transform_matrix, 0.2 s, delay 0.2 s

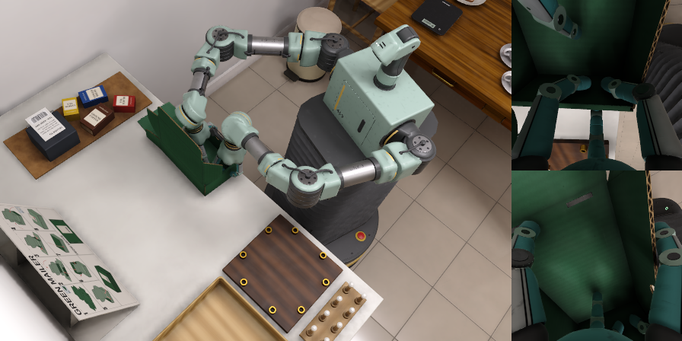R 509 -246 23, -18 -7 -98, -77 63 9, 142, tips 0 -85 146, 70 41 147, -72 43 146. L 474 -104 49, 5 1 -100, -73 -68 -5, 19, tips 0 16 146, 15 -9 147, -16 -10 148. Base. Camera 953 569 1489, -33 -38 -86, -86 50 11
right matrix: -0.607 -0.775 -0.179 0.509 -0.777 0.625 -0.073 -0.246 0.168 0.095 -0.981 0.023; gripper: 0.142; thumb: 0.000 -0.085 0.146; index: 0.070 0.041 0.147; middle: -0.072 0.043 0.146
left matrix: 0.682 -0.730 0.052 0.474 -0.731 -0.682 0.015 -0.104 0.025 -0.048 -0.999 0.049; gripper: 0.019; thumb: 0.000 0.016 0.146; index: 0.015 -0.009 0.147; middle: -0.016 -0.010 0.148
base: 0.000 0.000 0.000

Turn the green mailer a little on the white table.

right matrix: -0.611 -0.765 -0.201 0.507 -0.764 0.637 -0.104 -0.248 0.208 0.090 -0.974 0.013; gripper: 0.136; thumb: 0.000 -0.077 0.149; index: 0.071 0.040 0.147; middle: -0.066 0.025 0.150
left matrix: 0.681 -0.730 0.055 0.475 -0.732 -0.681 0.015 -0.105 0.026 -0.051 -0.998 0.049; gripper: 0.000; thumb: 0.000 -0.001 0.137; index: -0.006 0.004 0.133; middle: 0.007 0.004 0.132
